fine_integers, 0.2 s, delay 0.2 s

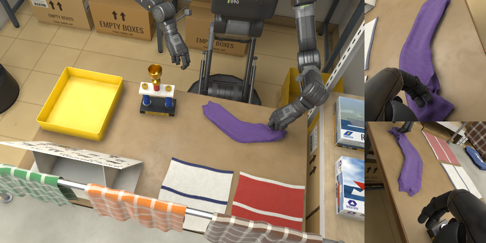R 335 -238 133, 6 4 -100, 79 61 7, 31, tips 15 24 124, 24 70 125, 6 70 125, -10 40 66, -22 39 60. L 531 203 44, -5 17 -98, -29 94 18, 32, tips 15 -23 124, 23 -70 126, 6 -70 125, -10 -41 66, -21 -39 59. Base. Camera 1293 -111 1173, -53 -7 -84, -14 99 1
33487,-23804,13271,13754,27865,954,3075,1493,2418,12424,2374,7020,12520,615,6965,12529,-963,4027,6619,-2152,3909,5971,53090,20340,4384,4665,-30708,-2775,3175,1503,-2324,12397,2327,-7023,12555,635,-6975,12494,-1025,-4055,6609,-2116,-3933,5948,0,0,0

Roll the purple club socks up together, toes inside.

35674,-21239,11971,13063,28212,926,2077,1550,3316,12294,2323,6650,12470,613,6503,12443,-1024,4025,6494,-2097,3911,5849,53040,20465,5229,4796,-30678,-2790,3156,1492,-2257,12395,2328,-7016,12557,642,-7046,12453,-1027,-4053,6540,-2079,-3886,5968,0,-1,2
